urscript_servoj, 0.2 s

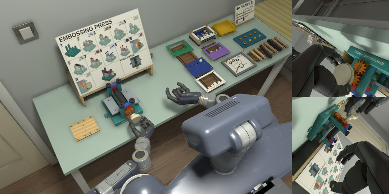R joints 99 54 -111 112 -41 19 -5, 501 -209 149, 100 4 1, -4 99 -9, 47, tips 15 15 124, 24 78 126, 7 78 125, -10 40 66, -21 39 59. L joints 53 50 -121 117 -28 -46 -37, 469 20 90, 100 0 0, 0 87 50, 47, tips 15 -14 124, 24 -76 125, 6 -77 125, -10 -42 56, -22 -42 51. Torso joints 529. Base. Camera -83 301 1124, 50 -30 -81, -52 -86 0
servoj([1.7315, 0.9357, -1.9416, 1.9503, -0.7227, 0.3257, -0.0941]) # right
rq_move(129) # right
set_thumb([0.015, 0.015, 0.124]) # right
set_index([0.024, 0.078, 0.126]) # right
set_middle([0.007, 0.078, 0.125]) # right
set_ring([-0.010, 0.040, 0.066]) # right
set_little([-0.021, 0.039, 0.059]) # right
servoj([0.9171, 0.8725, -2.1192, 2.0445, -0.4931, -0.8025, -0.6418]) # left
rq_move(129) # left
set_thumb([0.015, -0.014, 0.124]) # left
set_index([0.024, -0.076, 0.125]) # left
set_middle([0.006, -0.077, 0.125]) # left
set_ring([-0.010, -0.042, 0.056]) # left
set_little([-0.022, -0.042, 0.051]) # left
set_torso([0.529])
set_base([0.000, 0.000, 0.0000])

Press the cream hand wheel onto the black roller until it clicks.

servoj([1.7323, 0.9354, -1.9419, 1.9508, -0.7228, 0.3262, -0.0944]) # right
rq_move(130) # right
set_thumb([0.015, 0.016, 0.124]) # right
servoj([0.9136, 0.8789, -2.1098, 2.0401, -0.4829, -0.7960, -0.6418]) # left
rq_move(168) # left
set_thumb([0.017, -0.041, 0.119]) # left
set_index([0.022, -0.063, 0.123]) # left
set_middle([0.006, -0.063, 0.122]) # left
set_ring([-0.011, -0.042, 0.056]) # left
set_little([-0.022, -0.042, 0.050]) # left
set_base([0.000, 0.000, -0.0001])
